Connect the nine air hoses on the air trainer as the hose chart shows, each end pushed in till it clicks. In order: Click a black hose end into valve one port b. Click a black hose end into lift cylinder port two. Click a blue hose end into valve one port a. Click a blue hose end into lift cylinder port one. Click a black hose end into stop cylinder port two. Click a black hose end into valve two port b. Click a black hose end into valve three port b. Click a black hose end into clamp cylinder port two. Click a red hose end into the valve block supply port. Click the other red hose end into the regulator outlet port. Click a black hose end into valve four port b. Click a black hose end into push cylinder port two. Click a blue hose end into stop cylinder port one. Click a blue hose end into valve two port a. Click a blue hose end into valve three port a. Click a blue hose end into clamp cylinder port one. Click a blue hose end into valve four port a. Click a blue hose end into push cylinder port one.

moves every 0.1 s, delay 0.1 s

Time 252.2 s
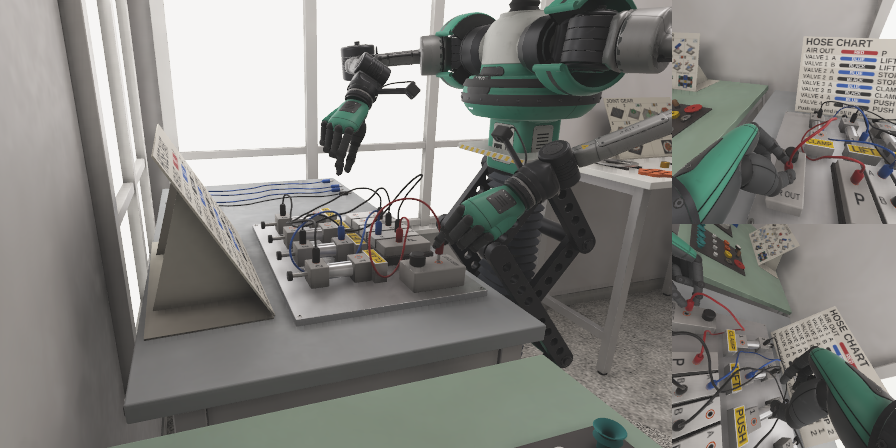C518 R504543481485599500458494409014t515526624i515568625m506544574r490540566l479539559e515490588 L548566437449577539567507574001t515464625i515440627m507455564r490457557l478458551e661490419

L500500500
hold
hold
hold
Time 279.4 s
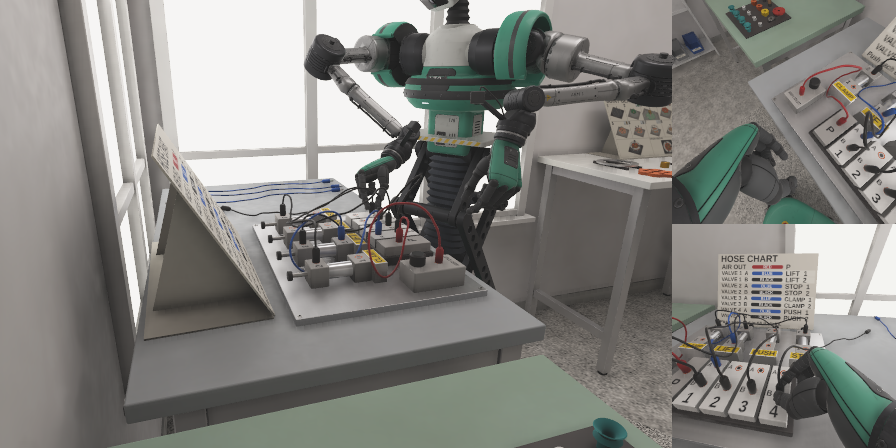C518 R521572514502579439401491486000t517540624i516561627m506545562r490543556l478542551e492487584 L569559476455580538493454589014t515474625i515432625m506456574r490460566l478461560e670500507

hold
R501509501
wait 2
R501506500
R500502500
R500500500
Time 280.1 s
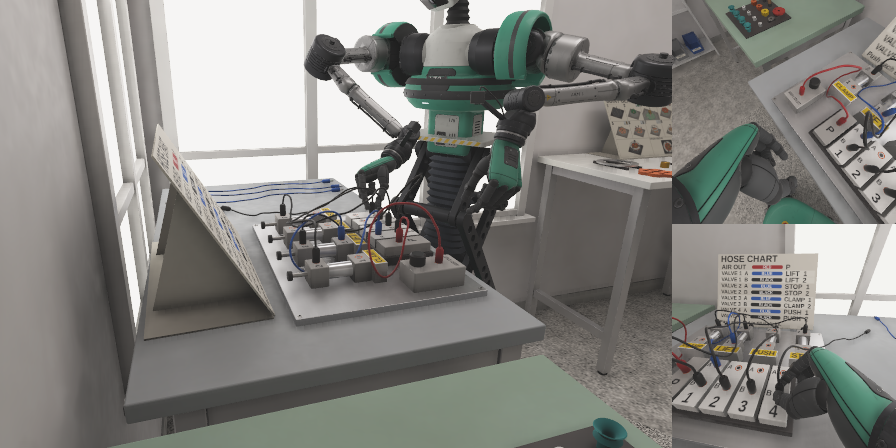C518 R521572514502580440401491486000t517539624i516561627m506545562r490543556l478542551e491487584 L569559476455580538493454589014t515474625i515432625m506456574r490460566l478461560e670500507

R500498501
R501498501
hold
hold
Rt502523491i504473489
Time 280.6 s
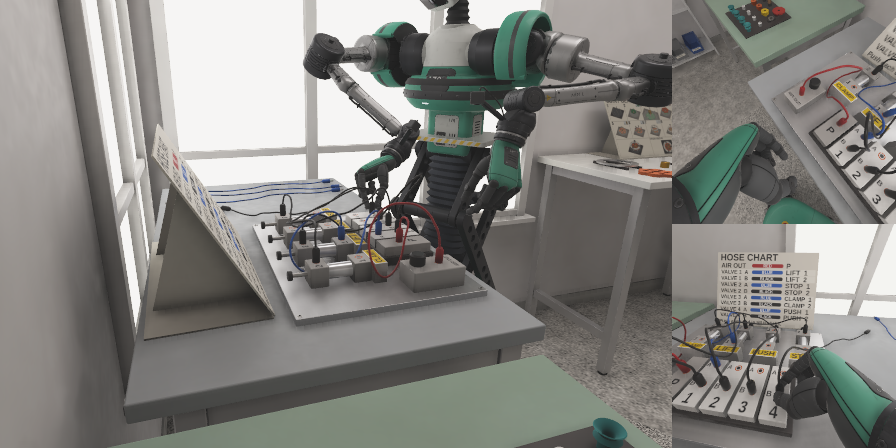C518 R521571514502580440401492486000t516539624i516561627m506545562r490543556l478542551e491486584 L569559476455580538493454589014t515474625i515432625m506456574r490460566l478461560e670500507

R501500501t501508497i501490497
Rt500499500i500501500
R500499501t500499500i500501500
R499495505t500498500i500501500
R498489510t500498500i500501500
R496480516t500495500i500504499m500500502r500499501l500499501
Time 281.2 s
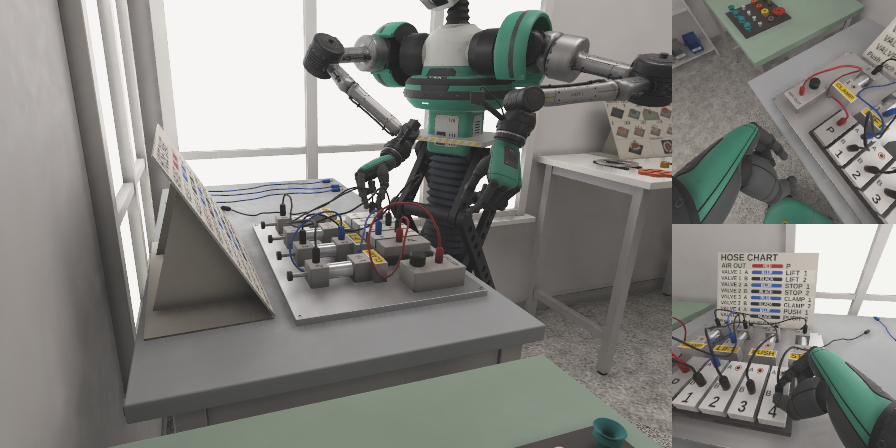C518 R521570515502580441401492485002t516537624i516564627m506545562r490543556l478542551e490485585 L569559476455580538493454589014t515474625i515432625m506456574r490460566l478461560e670500507

R492473520t499490500i499507498r500500503
R487467523501503498500i499504498m500499507r500498506l501498505
R481464524502506495500m500497506r500499503l501499503
R473463518502512490500i500499500m500498505r500497504l501498506
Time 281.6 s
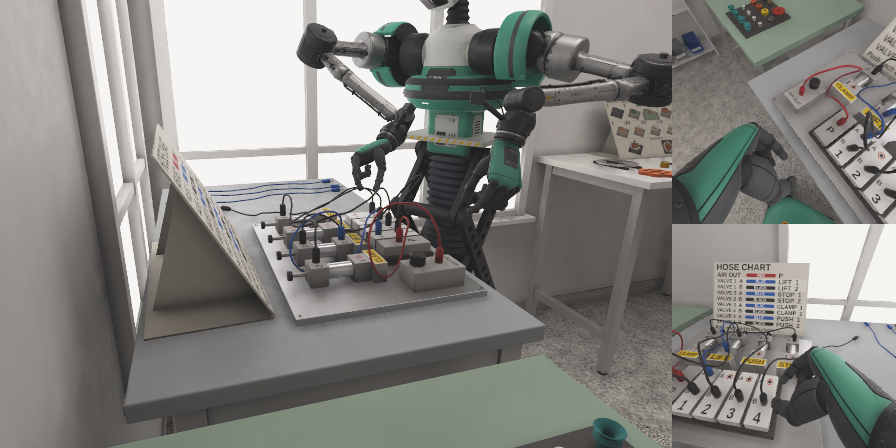C518 R517558524502581441401494488013t515528624i515569625m506544567r490542560l478540554e483475595 L569559476455580538493454589014t515474625i515432625m506456574r490460566l478461560e670500507

R467465510503517485500m500499504r500498504l500499504
R461470500502518482500m500500502l500499504
R457475490501515482500m500500502
R457481480499509484500m500501502r500501501
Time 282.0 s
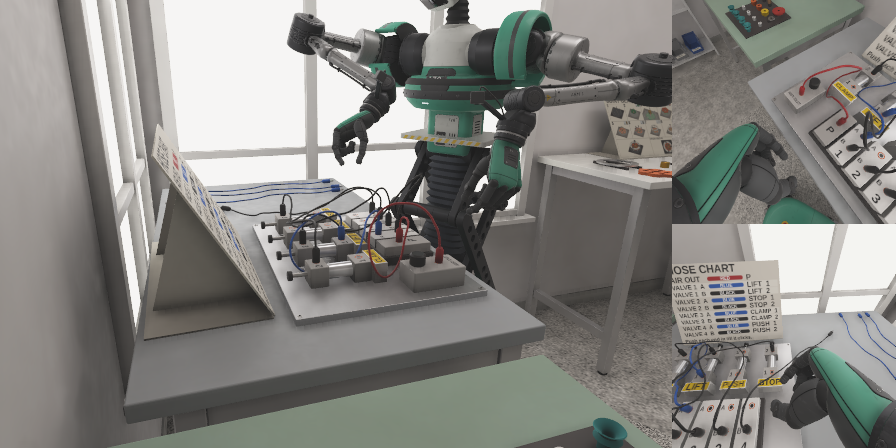C518 R504545527507581442402516510013t515527624i515568626m507542571r490539564l478539559e475469611 L569559476454580538493454589014t515474625i515432625m506456574r490460566l478461560e670500507

R460485474497502487500r500501501
R468491471495495492500e496502512
R477496472495491496500m500501501r500500501e498504504
R486499479496490498500e499505501
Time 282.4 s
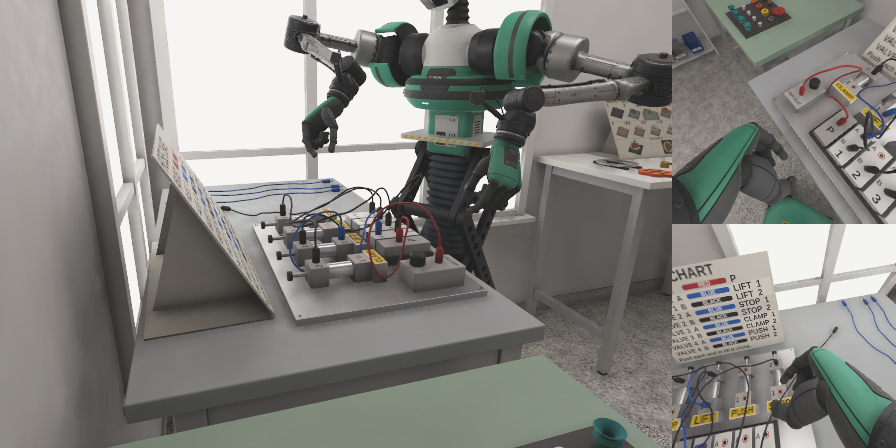C518 R489540516520576438406532509014t515527624i515568626m507543573r490540565l478539559e473470616 L569559476455580538493454589014t515474625i515432625m506456574r490460566l478461560e670500507

R493500487497491500500e499502502
R498502495
hold
hold
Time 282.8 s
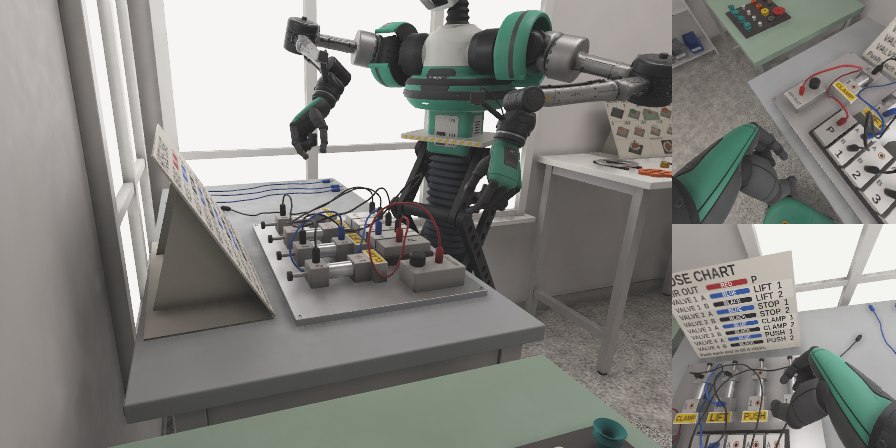C518 R486540511527574438406533499014t515527624i515568626m507544574r490540566l478539559e473471617 L569559476455580538493454589014t515474625i515432625m506456574r490460566l478461560e670500507

hold
hold
hold
L500495500
L500489500
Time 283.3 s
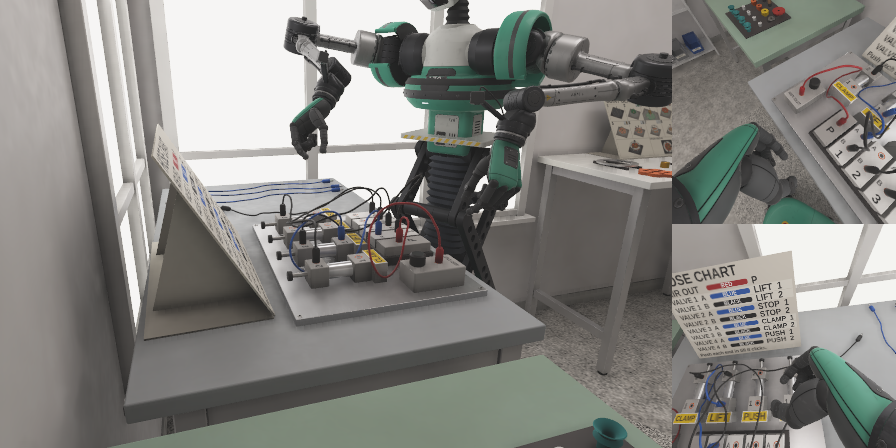C518 R487540511526574438406533499014t515527624i515568626m507544574r490540566l478539559e473471617 L569559476455580538493454589014t515474625i515432625m506456574r490460566l478461560e670500507

L500480500
L500473500
L500466500
L500463500
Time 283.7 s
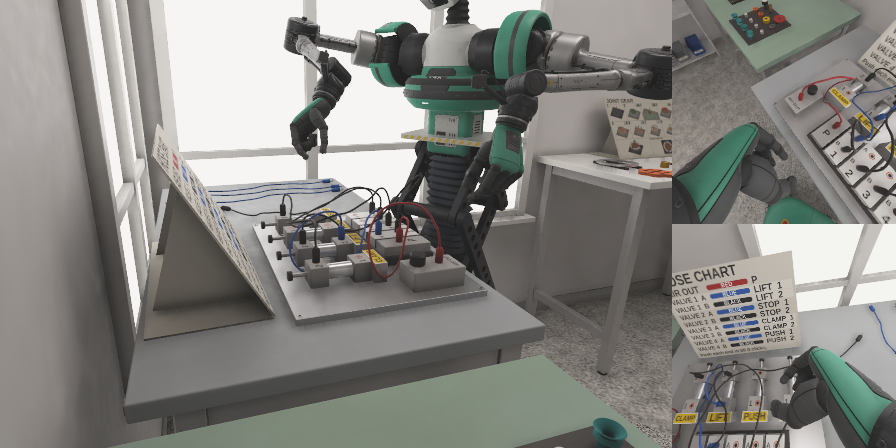C518 R487540511526574438406533499014t515527624i515568626m507544574r490540566l478539559e473471617 L569548476455580538493454589014t515474625i515432625m506456574r490460566l478461560e671496506

L500465500
L500471500
L500479500
L500486500
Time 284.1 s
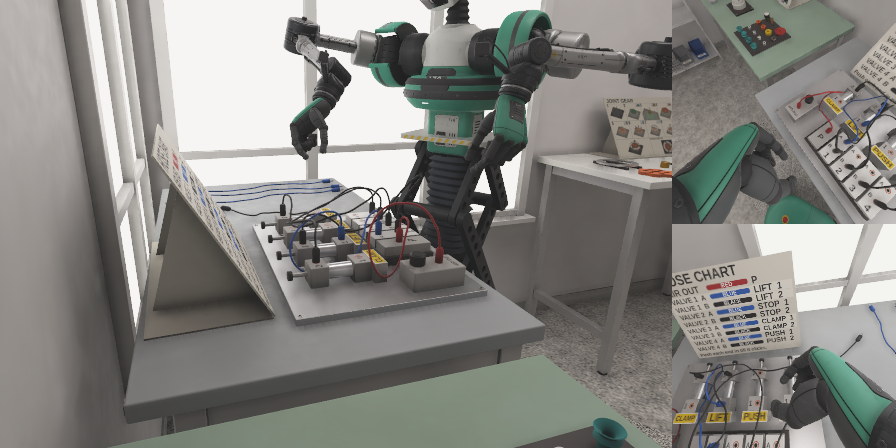C518 R487540511526574438406533499014t515527624i515568626m507544574r490540566l478539559e473471617 L569536476455581538493454589014t515474625i515432625m506456574r490460566l478461560e671493506

hold
L500498500
hold
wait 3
L499500500
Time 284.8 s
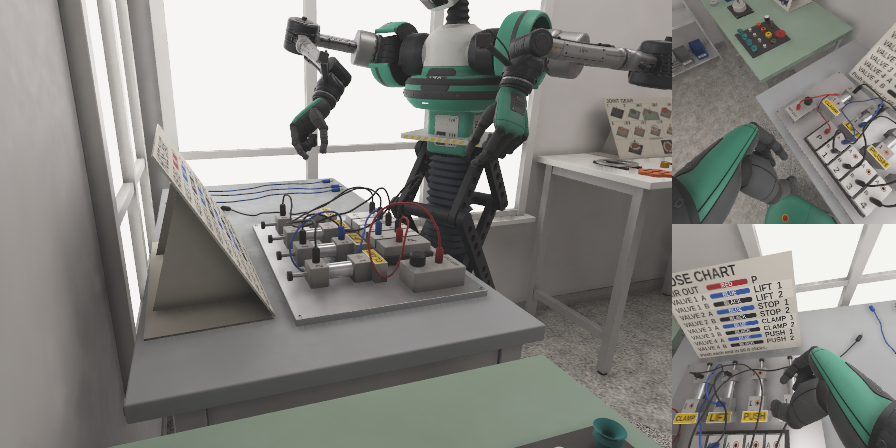C518 R487540511526574438406533499014t515527624i515568626m507544574r490540566l478539559e473471617 L569534476455581538493454589014t515474625i515432625m506456574r490460566l478461560e671493505

hold
hold
hold
B500500498
B501501490
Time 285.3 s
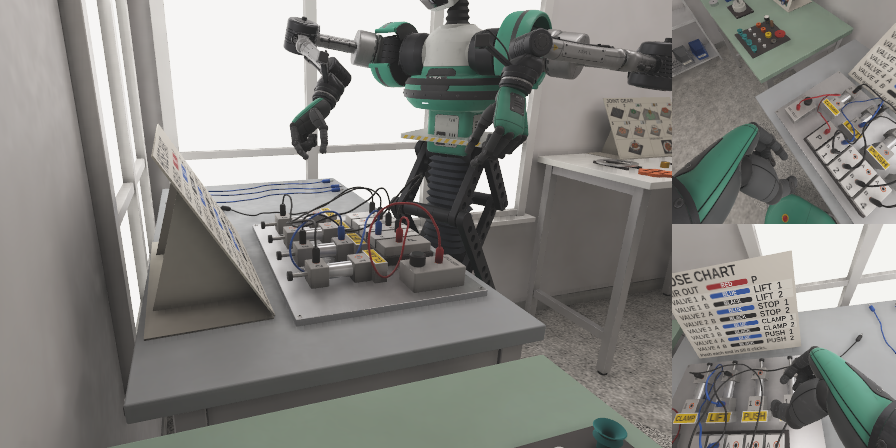C518 R487540511526574438406533499014t515527624i515568626m507544574r490540566l478539559e473471617 L568534476455581538494454589014t515474625i515432625m506456574r490460566l478461560e670493505

B503503478
B505504466
B507505456
B509506446
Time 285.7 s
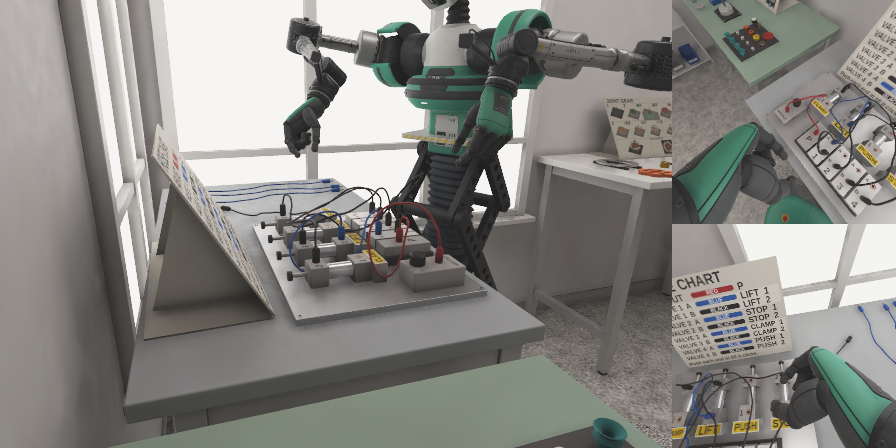C518 R479540518521574436406533508014t515527624i515568626m507544574r490540566l478539559e475471625 L557534476458580542502454589014t515474625i515432625m506456574r490460566l478461560e661493496

B510508437
B510508430
B511508425
B512509421
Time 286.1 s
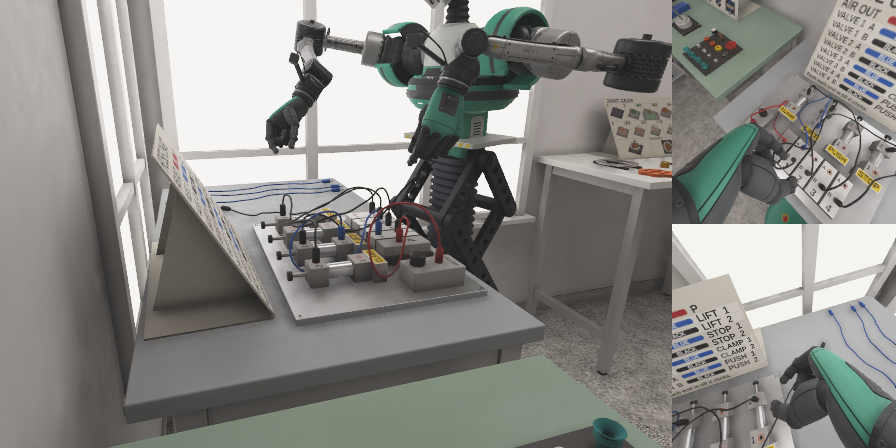C518 R463540535508574433409533526014t515527624i515568626m507544574r490540566l478539559e480471641 L532535479468580550519454587014t515474625i515432625m506456574r490460566l478461560e638493478

B513510418
B513509418
L500500500 B513509419
B512509423
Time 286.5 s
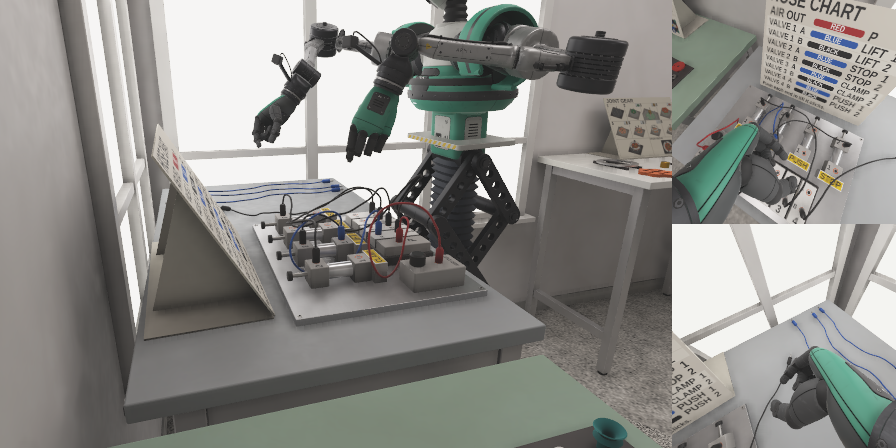C518 R450540560492574433418533547014t515527624i515568626m507544574r490540566l478539559e491471658 L503535488480580556539454580014t515474625i515432625m506456574r490460566l478461560e606493463

B511508428
B509507435
B508507443
B507506453
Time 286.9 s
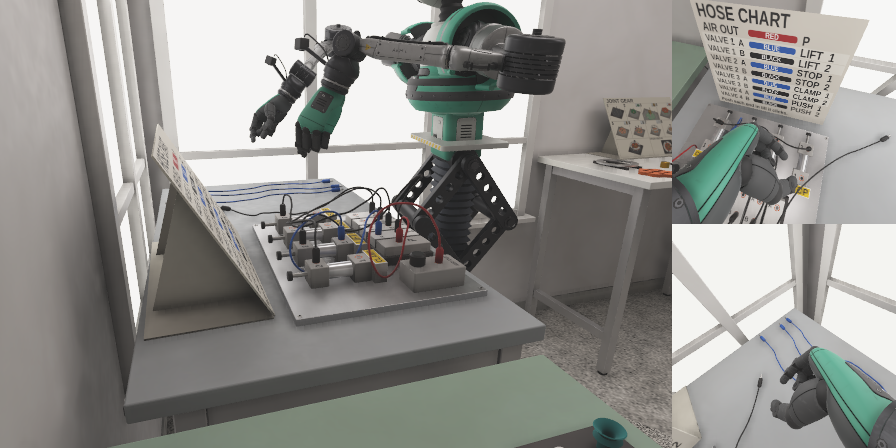C518 R444540582479574436428533561014t515527624i515568626m507544574r490540566l478539559e503471670 L483535502491581559553454571014t515474625i515432625m506456574r490460566l478461560e579493457

B506504463
B504503475
B502502487
hold
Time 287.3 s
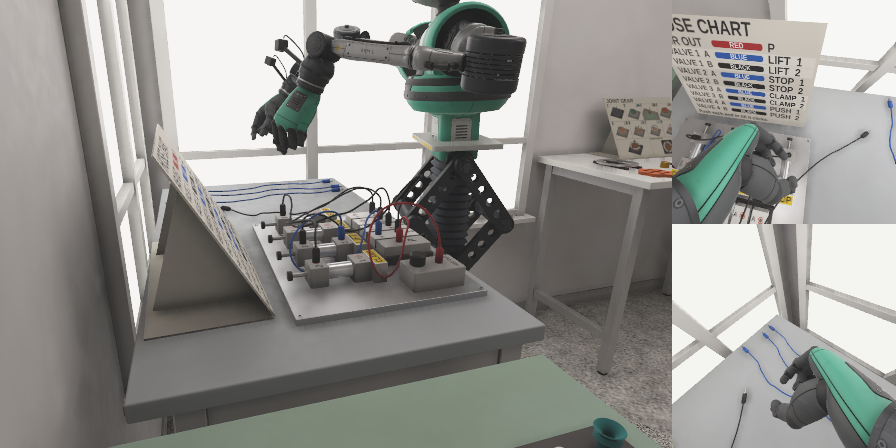C518 R442540591474574438433533567014t515527624i515568626m507544574r490540566l478539559e509471675 L474535508496581559559454567014t515474625i515432625m506456574r490460566l478461560e567493456

hold
L501499500
hold
hold
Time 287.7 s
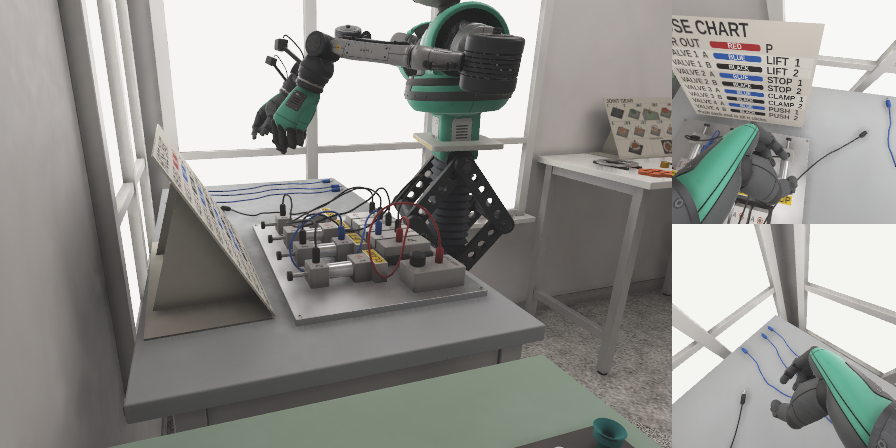C518 R442540591474574438434533567014t515527624i515568626m507544574r490540566l478539559e509471675 L475534508496581559559454567014t515474625i515432625m506456574r490460566l478461560e567493456

L499500501498504501500
R501500500500499500500 L498499502495510503500
R503500498501497499500 L495498504491516505500
R504500497501496498500 L491498507489521506500
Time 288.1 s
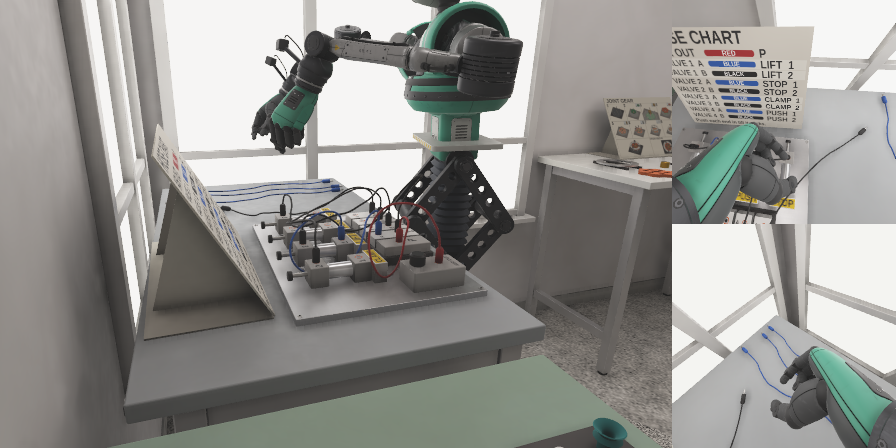C518 R443540591476575438432533566014t515527624i515568626m507544574r490540566l478539559e509471675 L474534509500584554569461561014t515474625i515432625m506456574r490460566l478461560e566496456

R506501496501496499500 L487499510488525507500
R508502495501497499500 L485499512488526507500
R510503494501497498500 L483499514488526507500
R511502492501496498500 L482500515489527508500
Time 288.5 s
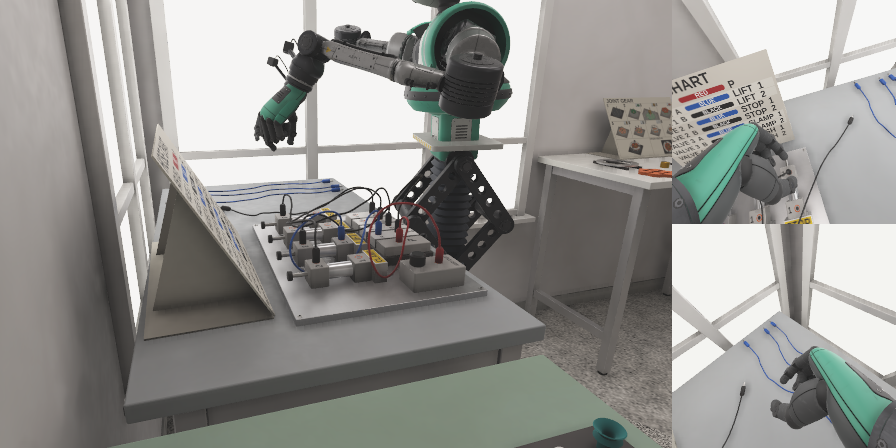C518 R446541588481576438430534563014t515527624i515568626m507544574r490540566l478539559e508471674 L468534512508593536590478537014t515474625i515432625m506456574r490460566l478461560e558505460

R513502491501495498500 L481501516490527508500
R515503490501495499500 L481501516491527508500
R516503490501496499500 L480502517491528509500
R517504489501496498500 L480503518491528509500
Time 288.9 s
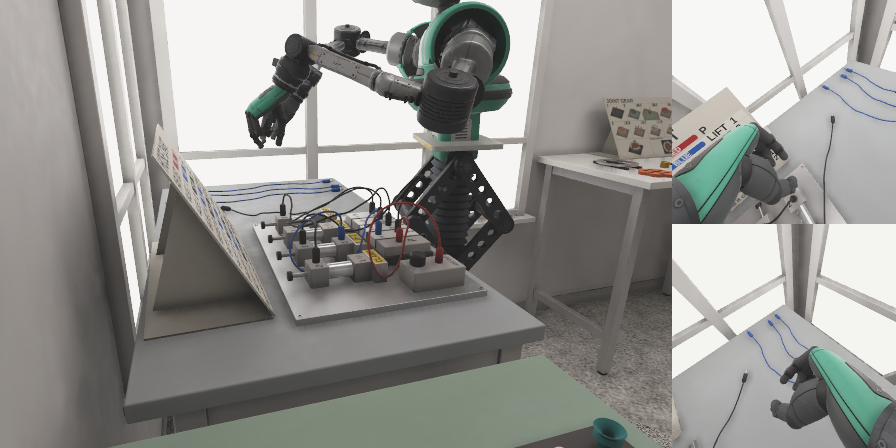C518 R452542584486577438427534559014t515527624i515568626m507544574r490540566l478539559e508471673 L460535518508598519600492501014t515474625i515432625m506456574r490460566l478461560e549510465

R518504488501496498500 L479503519492528509500
R519505487501495498500 L479504519493528509500
R520505486501495498500 L479506519494528509500
R521505486501495498500 L479506519494528509500
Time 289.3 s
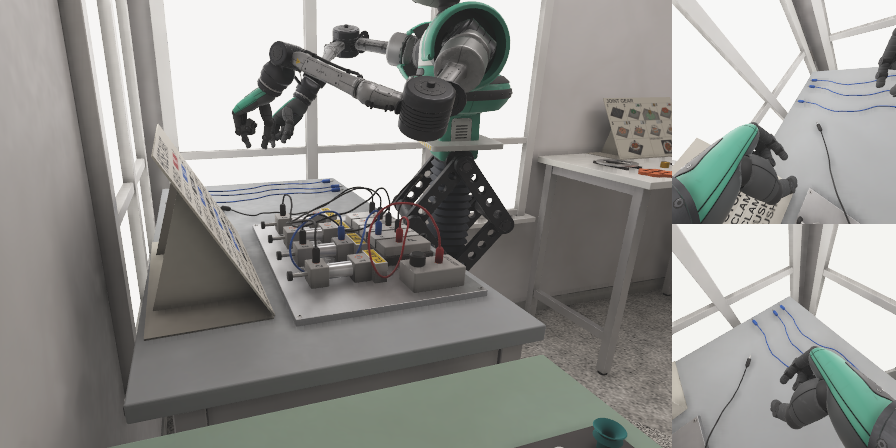C518 R460544579492578439424535555014t515527624i515568626m507544574r490540566l478539559e507471671 L451537526501600507592502462014t515474625i515432625m506456574r490460566l478461560e541514470

R523505485501495498500e496497491 L479507519495528510500
R524505484501495498500 L479509520495528510500
R525505483501494498500 L480510520496528510500
R526506483501494498500 L480510520497528511500
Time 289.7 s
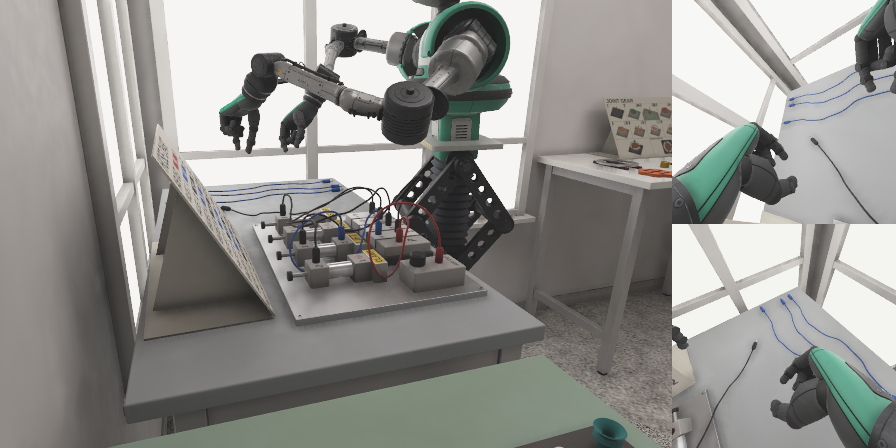C518 R470547573499580439421537549014t515527624i515568626m507544574r490540566l478539559e505471667 L441540534489599501569508428014t515474625i515432625m506456574r490460566l478461560e533516477

R527506482501494498500 L480511520497528512500
R529507481501494497500 L481513520497528512500
R530507480501494497500 L482515520498528513500
R531507479502493497500 L483517520499527514500
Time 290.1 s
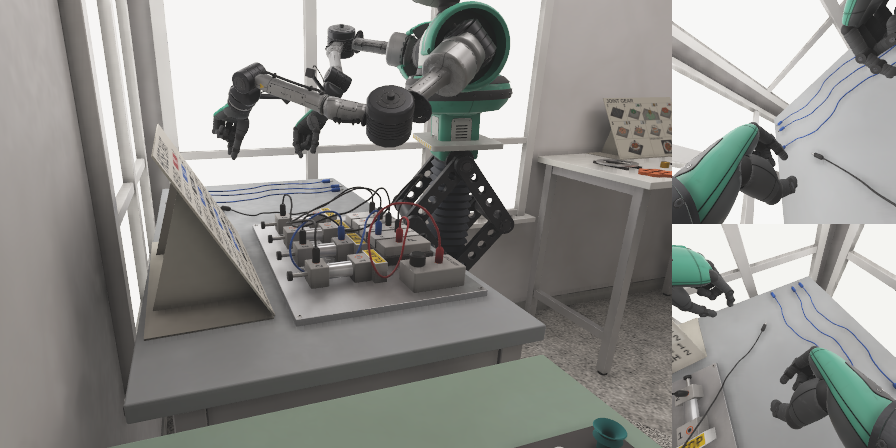C518 R482550565507580441418539543014t515527624i515568626m507544574r490540566l478539559e502472661 L432546542473596505533514407014t515474625i515432625m506456574r490460566l478461560e526518486

R531507479502493498500 L484518519499526515500
R532507478502493497500e494501476 L486520518499526516500e493504514
R533508478501493497500e494501475 L489523517499525517500e490506521
R533508478502492497500 L491526516499524518500
